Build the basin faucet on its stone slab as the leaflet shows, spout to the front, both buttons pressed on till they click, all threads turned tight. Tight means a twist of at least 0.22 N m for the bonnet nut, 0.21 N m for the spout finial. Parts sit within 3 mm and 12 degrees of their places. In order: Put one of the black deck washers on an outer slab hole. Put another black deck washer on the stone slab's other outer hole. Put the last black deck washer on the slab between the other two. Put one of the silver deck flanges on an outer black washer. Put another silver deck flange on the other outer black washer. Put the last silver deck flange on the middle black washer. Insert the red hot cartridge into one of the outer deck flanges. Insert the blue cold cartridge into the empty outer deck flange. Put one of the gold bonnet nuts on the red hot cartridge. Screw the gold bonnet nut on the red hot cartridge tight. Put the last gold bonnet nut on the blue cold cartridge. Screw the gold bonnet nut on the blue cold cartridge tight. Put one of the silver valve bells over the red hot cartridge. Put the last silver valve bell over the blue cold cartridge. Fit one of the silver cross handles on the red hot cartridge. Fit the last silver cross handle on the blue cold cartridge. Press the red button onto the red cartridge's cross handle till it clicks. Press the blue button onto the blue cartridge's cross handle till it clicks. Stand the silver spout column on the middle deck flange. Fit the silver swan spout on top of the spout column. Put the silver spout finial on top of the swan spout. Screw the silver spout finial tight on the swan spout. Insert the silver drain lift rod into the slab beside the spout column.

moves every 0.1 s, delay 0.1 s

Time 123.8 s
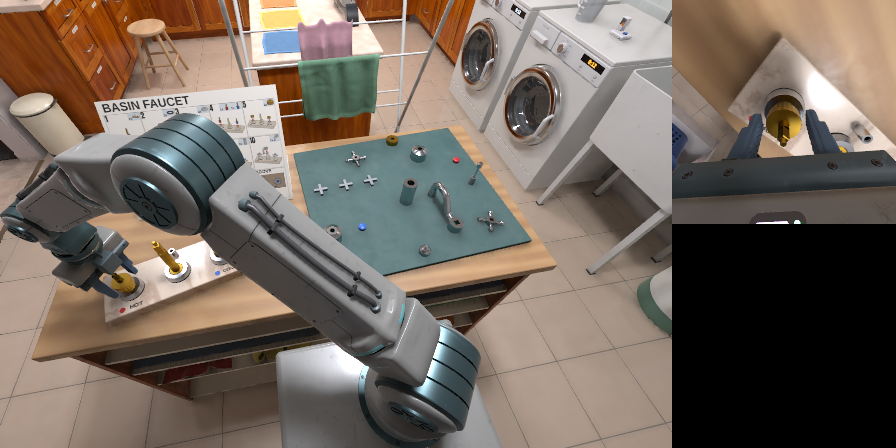C553 R389653324501600498522501598049e464553307

R500500499500445500500
R500500500500445500500
R500500500500445501500
R501500501500445501500
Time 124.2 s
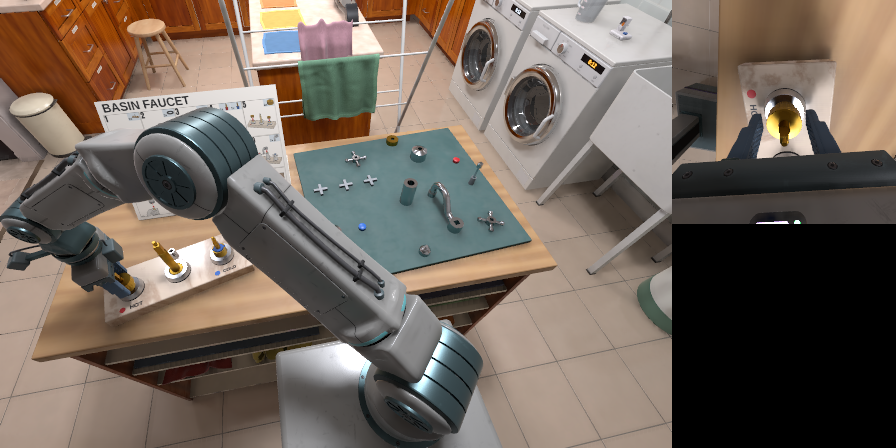C553 R389653324501600499444502583049e466555313

R501500500500444500500
R500500500499444500500
R500500500499445501500
R501501501500445501500
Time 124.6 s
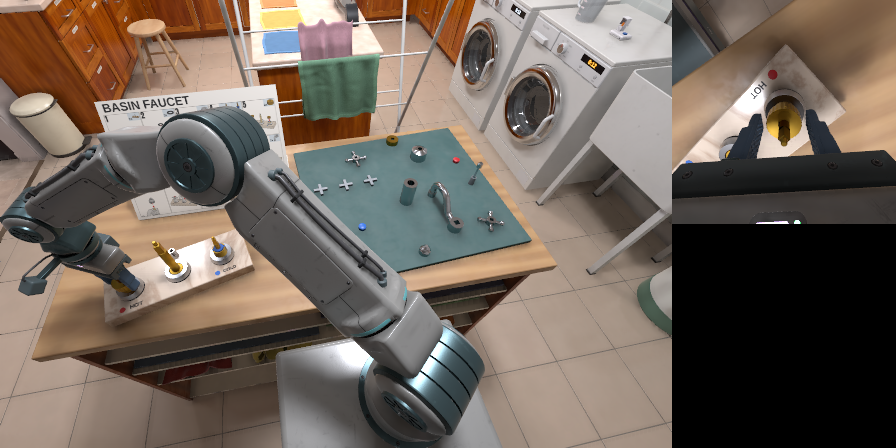C553 R389653324502600498401502515049e468558319

R500500500500445501500
R500500499500447501500
R500500500500458501500
R500500500500471500460
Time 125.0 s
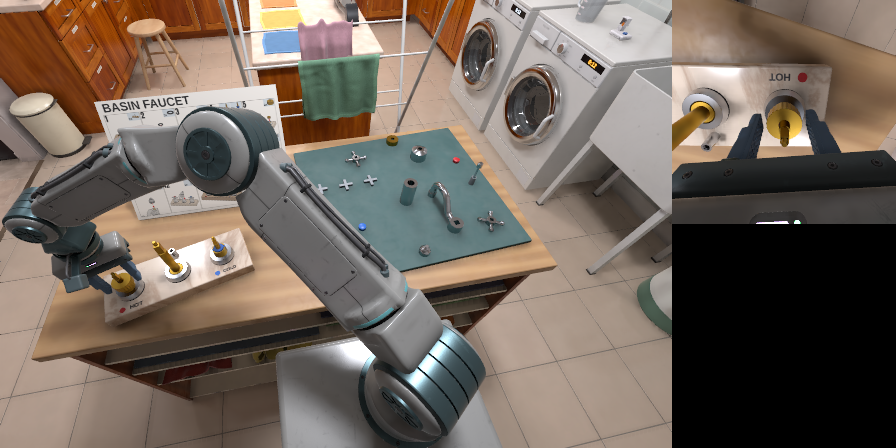C553 R389653324501600499420500441049e470561325

R500500500500484500460
R500500500500493500460
R501500501500499500490
R501500501500500500490
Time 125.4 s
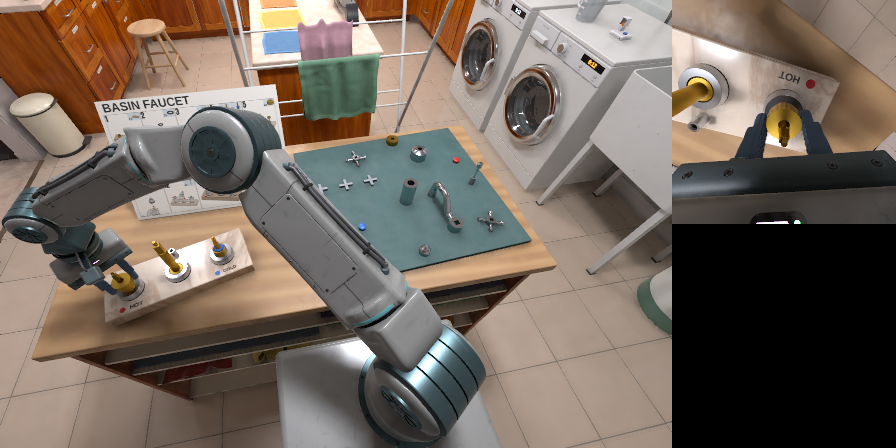C553 R389653324501600499434500425038e470563327

R501500501500500500490
hold
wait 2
R501500500500523500500
R500500500500546500500
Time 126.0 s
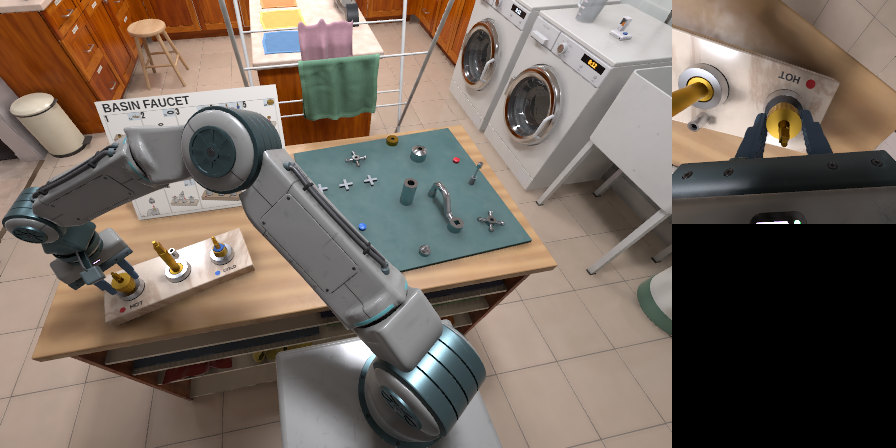C553 R389653324501600499432500427038e470563327

R500500500500555499500
R500500500500556499500
R501500500500556499500
R501500500500556499500
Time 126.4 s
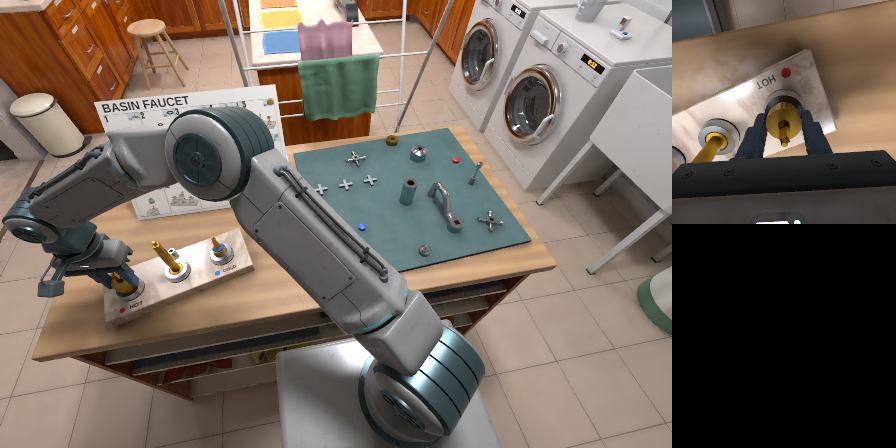C553 R388653324500600499400500499038e469559322

R501500500500555499500
R501500500500555498500
R501500500500555498500
R500500500499555498500
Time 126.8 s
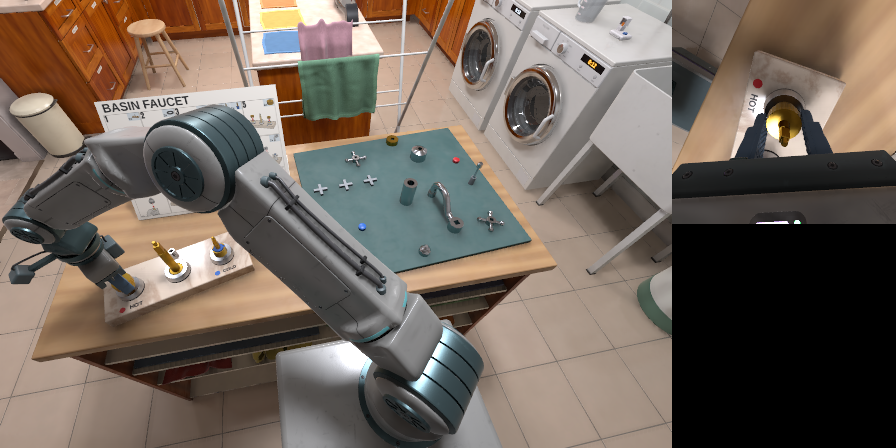C553 R389653324500600499431501572038e467555315

R500500500499555499500
R500500500499556499500
R500500500499556499500
R500500500499555499500
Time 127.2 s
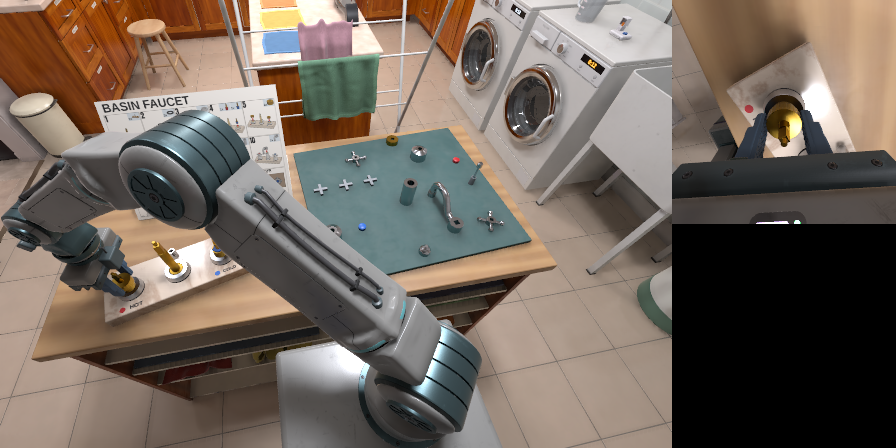C553 R389653324501600499506501600038e465554309

R500500500499555499500
R500500500499555499500
R500500500500555499500
R500500500500555499500
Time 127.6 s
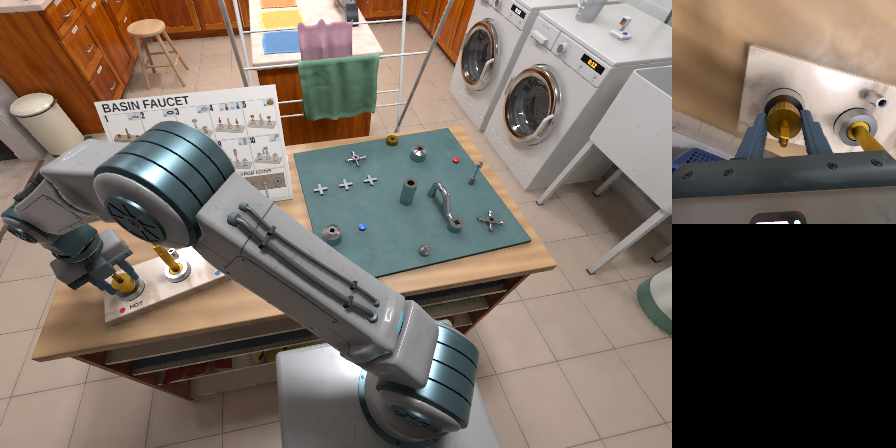C553 R389653324501600499577500564038e463553302

R500500500500556499500
R500500500500556499500
R500500500500555499500
R500500500500555499500
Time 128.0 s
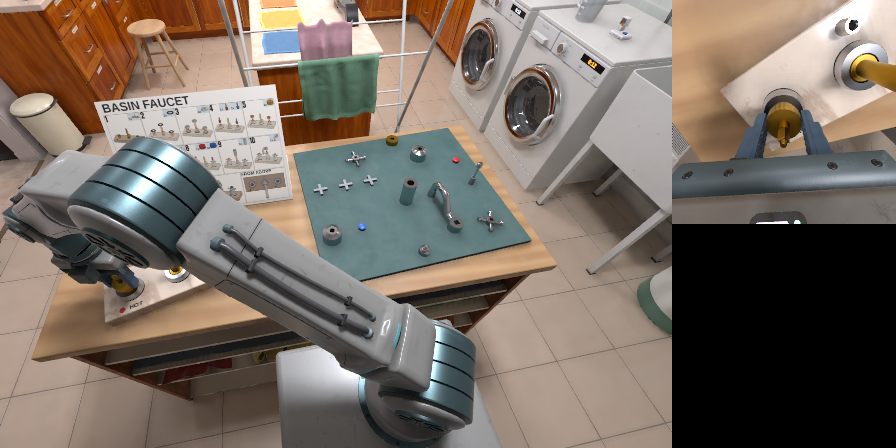C553 R389653324500600499599500487038e460553296

R500500500500555498500
R500500499500555498500
R500500499499555498500
R500500499499553499500
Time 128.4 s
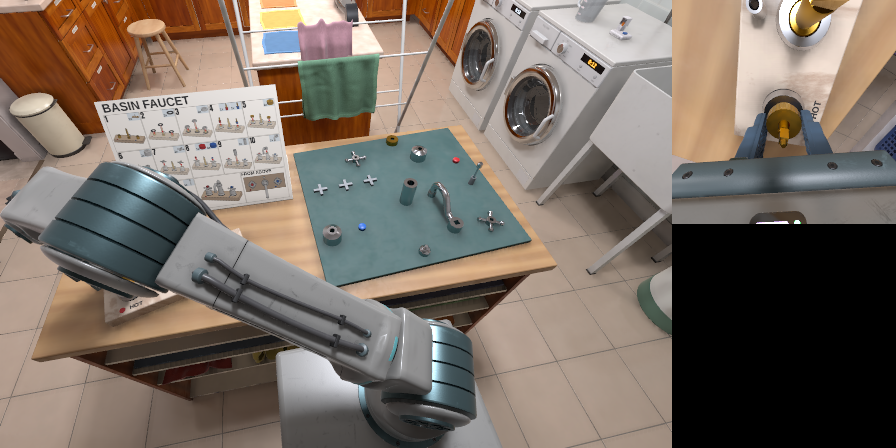C553 R389653324500600499559499419038e458553289

R500500499499542499500
R500500499499529499511
R500500499499516499500
R501500500499503499500
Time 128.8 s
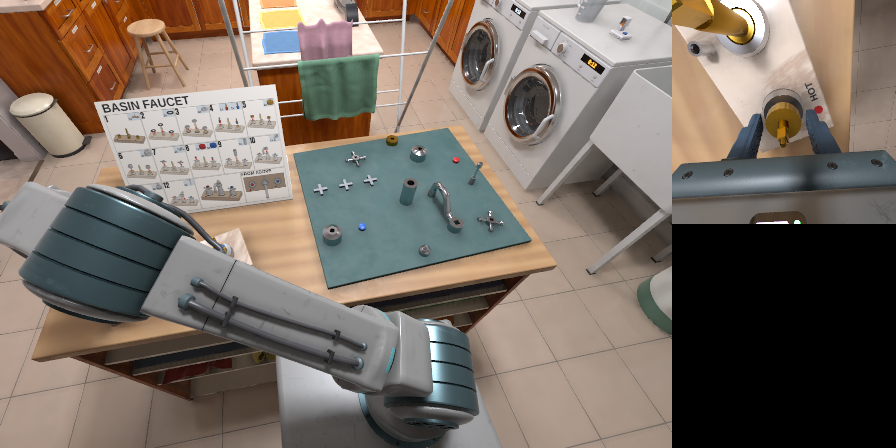C553 R389653324501600499508499400049e456555285

R501500500500479500500
R500500500500457500500
R500499500500447501500
R500499501499445501500
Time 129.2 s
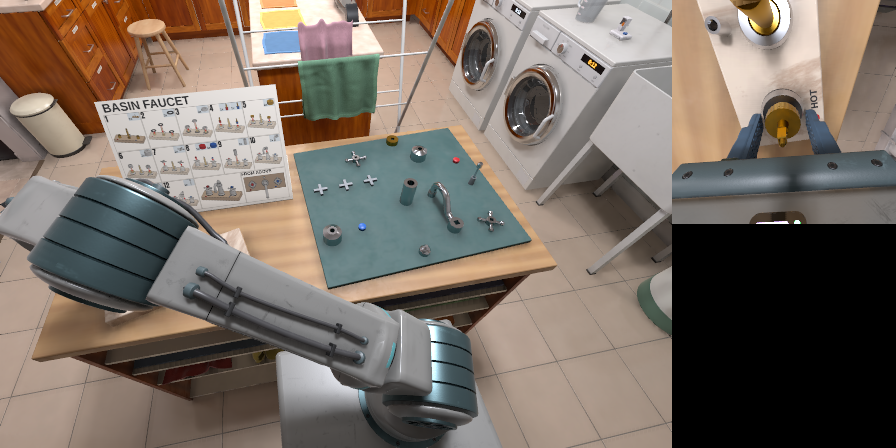C553 R388653324501600499545499411049e457554287

R501500500499444500500
R501500500500444500500
R500500500500445501500
R500499500500445501500
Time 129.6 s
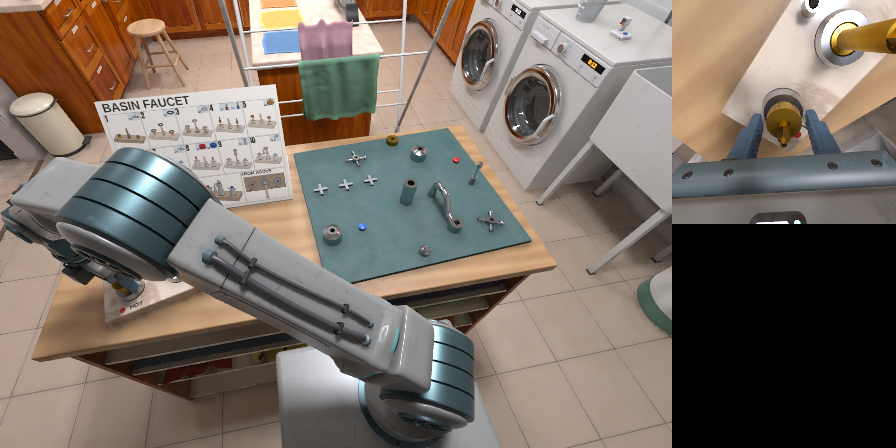C553 R389653324501600499598499482049e460553295

R500500501500445500500
R500500500500445500500
R501500500499445501500
R501499500499445501500
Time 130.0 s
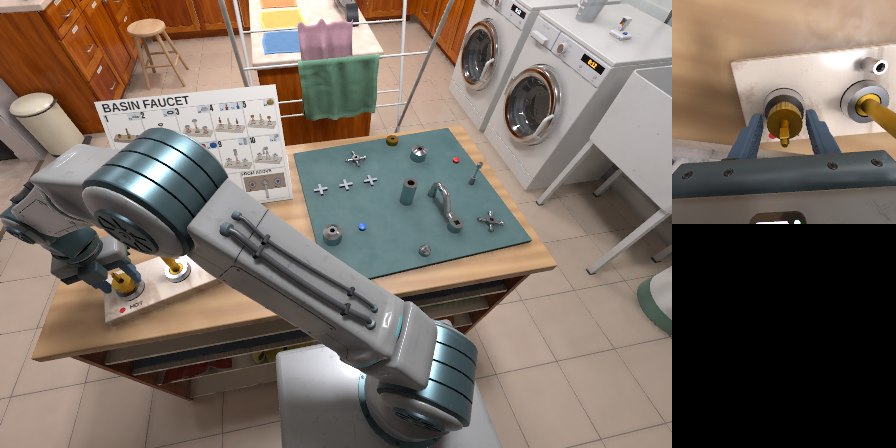C553 R389653324501600499586499551049e462553300

R500500501500445501500
R500500500500445500500
R500500500500445500500
R501500500500445501500
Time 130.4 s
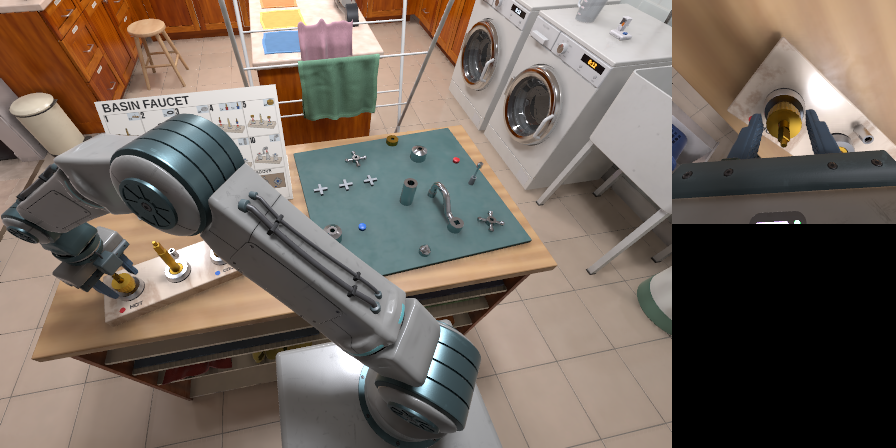C553 R389653324501600499522501598049e464553306

R501500500500445501500
R500500500500444500500
R500500500500444500500
R500500500500445501500
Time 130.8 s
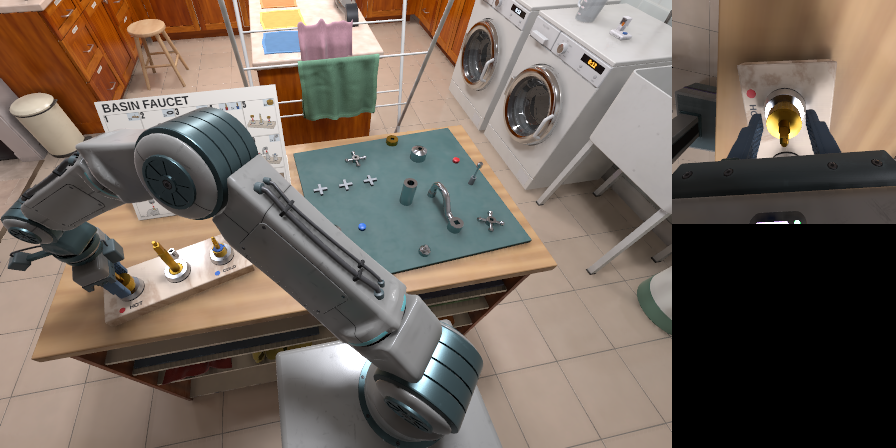C553 R389653324501600499443502582049e466555313

R501500500499445501500
R501500500499445500500
R500500501500445500500
R500500500500445501500
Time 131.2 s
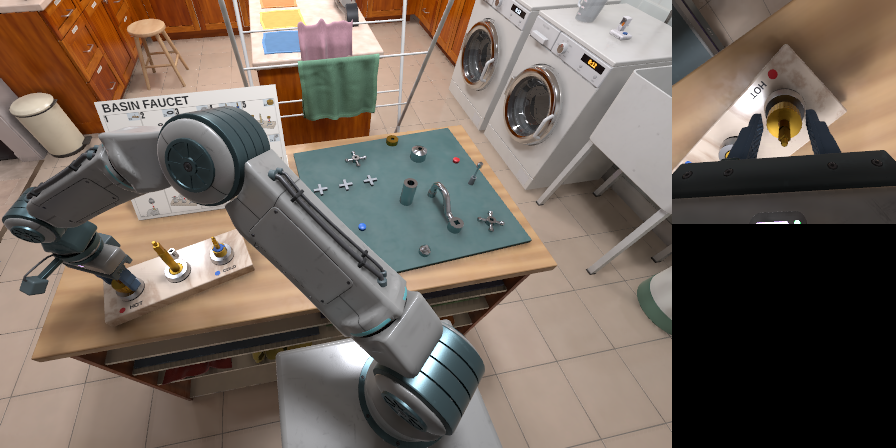C553 R389653324502600498401502515049e468558319

R500500500500445501500
R501500500500447501500
R500500500500458501500
R500500500499471500460
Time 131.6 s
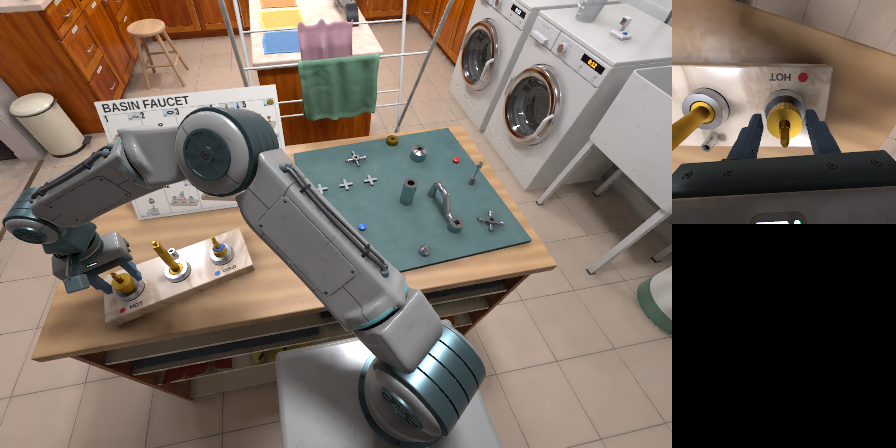C553 R389653324501600499420500441049e470561325

R500500500499484500460
R500500500500493500460
R501500501500498500490
R501500501500500500490
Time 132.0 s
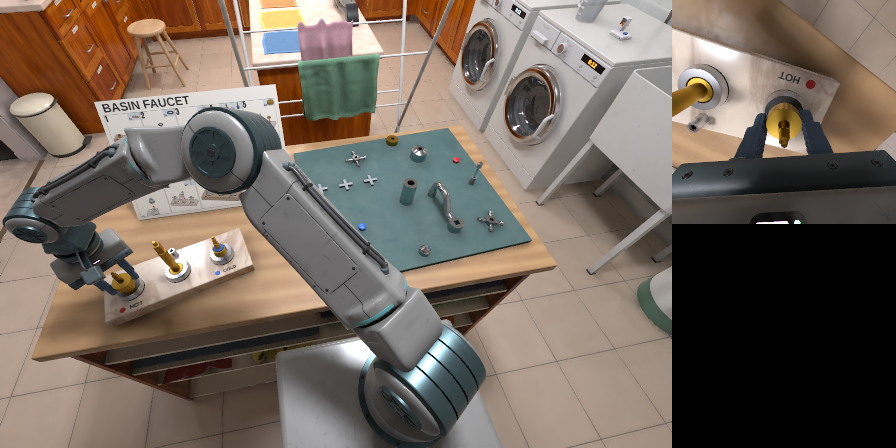C553 R389653324501600498434500425038e470563327

R501500501500501500490
hold
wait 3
R500500500500523500500
R500500500501546500500
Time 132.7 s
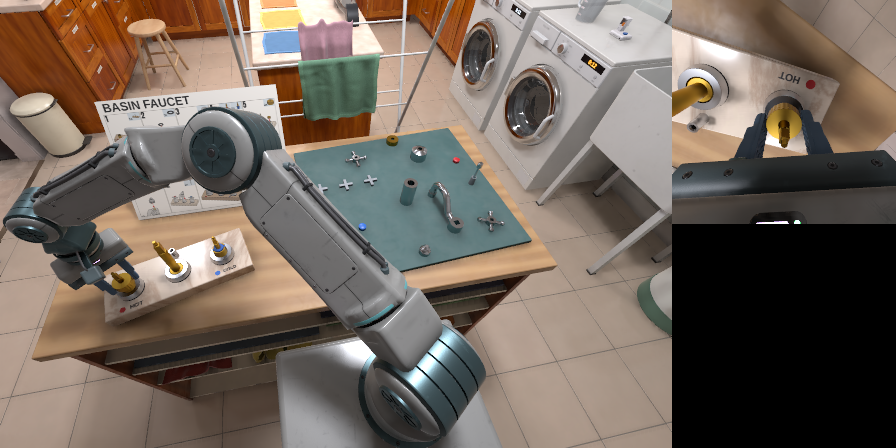C553 R389653324501600498434500425038e470563327

R500500500501555499500
R500500500500555499500
R501500501500555499500
R501500501501555498500
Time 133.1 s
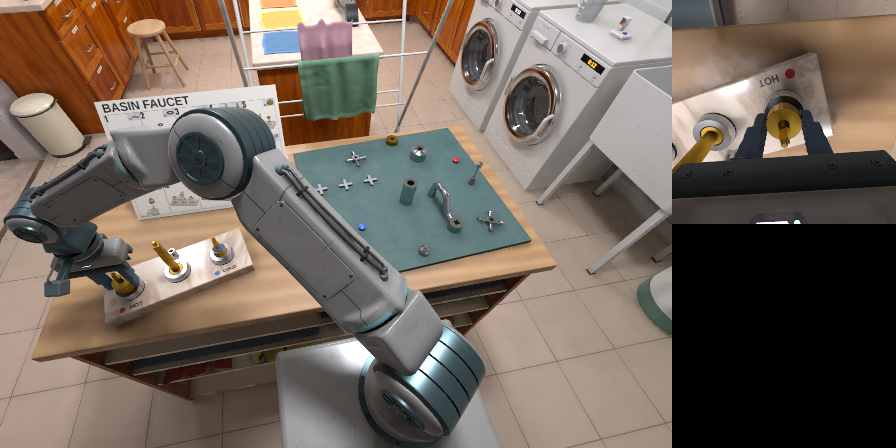C553 R388653324500600498401500488038e469559322

R501500501501556498500
R501500500500556498500
R501500500500555498500
R501500500499555498500
